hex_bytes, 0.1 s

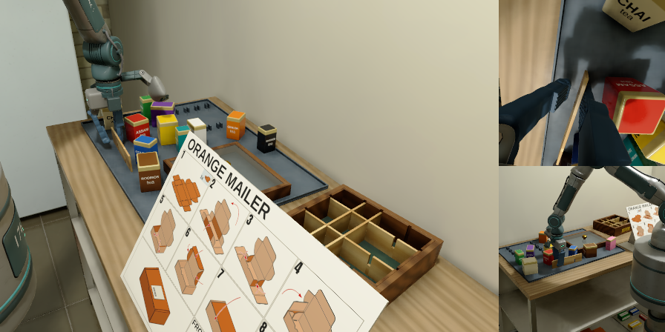R -356 533 1022, 1 100 -1, 87 -1 50, 20. Base. Camera 565, 2 51 86, 100 -4 0

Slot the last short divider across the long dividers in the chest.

800800800800800800C71800800800
